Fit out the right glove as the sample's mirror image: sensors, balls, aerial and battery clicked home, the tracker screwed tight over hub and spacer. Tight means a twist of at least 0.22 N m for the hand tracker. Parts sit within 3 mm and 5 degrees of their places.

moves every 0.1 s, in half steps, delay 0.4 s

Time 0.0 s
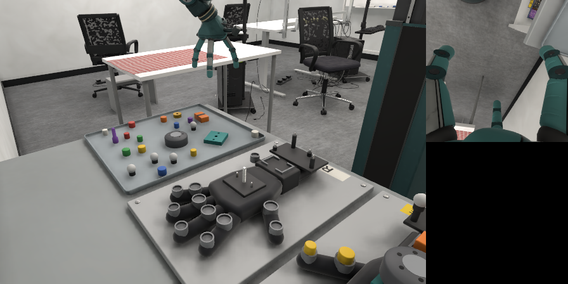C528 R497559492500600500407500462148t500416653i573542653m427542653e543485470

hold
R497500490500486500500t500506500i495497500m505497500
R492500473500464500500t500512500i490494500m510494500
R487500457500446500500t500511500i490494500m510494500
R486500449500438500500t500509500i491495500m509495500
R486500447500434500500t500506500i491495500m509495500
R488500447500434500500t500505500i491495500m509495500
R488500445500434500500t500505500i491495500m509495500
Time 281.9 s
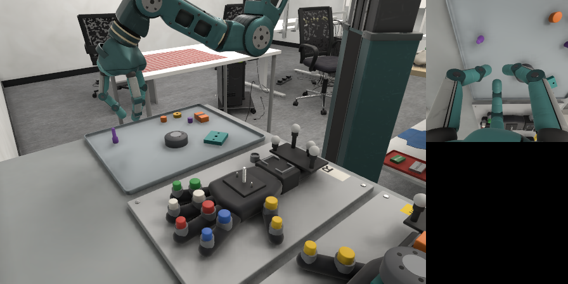C528 R448562401501600500600499509023t500480652i517510652m483510653e519526434

hold
hold
R502516498
R502532496
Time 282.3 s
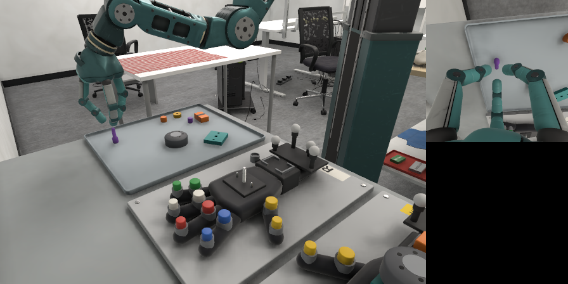C528 R436566405501600500600499503023t500480652i517510652m483510653e512522434

R502540496
R502538498
R502530500
R500518502
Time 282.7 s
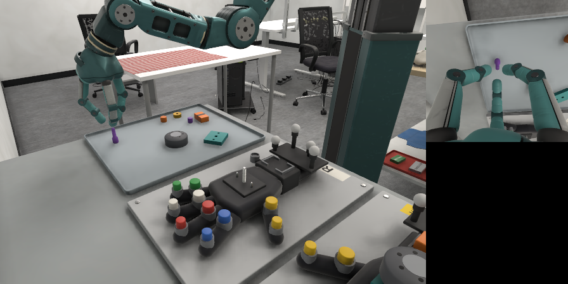C528 R436568405500600500600500503023t500480652i517510652m483510653e512522434

hold
hold
hold
Rt500504501i496498500m505497500
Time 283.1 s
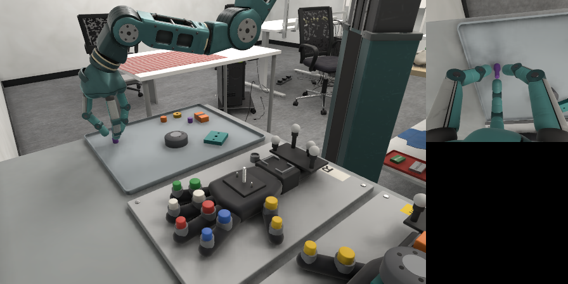C528 R437575405501600500600499503023t500480652i517510652m483510653e513523434

hold
Rt500505500i496497500m505497500
Rt500506500i496497500m505497500
Rt500506500i496497500m505497500
Rt500505500i495497500m505497500
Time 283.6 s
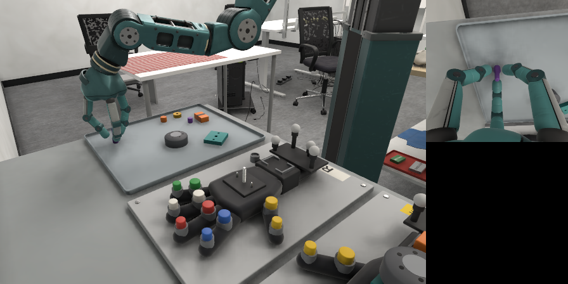C528 R437576405500600500600500503022t500481652i516510652m483510653e513523434

Rt500506500i495497500m506497500
Rt500504498i495497497m506497497
Rt500510493i487493491m514492490
Rt500516490i480489485m520488484
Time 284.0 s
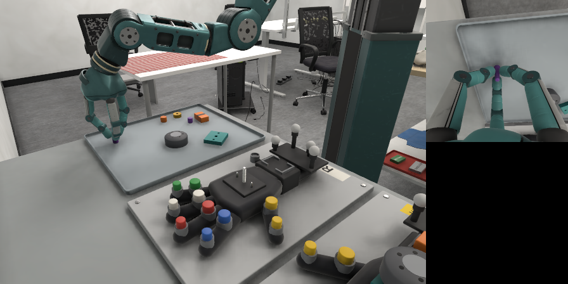C528 R437576405500600500600500503010t500487653i512507653m489506653e513523434

R508488497500498500500i480488486m520488485
R521462492t500515491
R544448481500496500500
R571452469500494500500
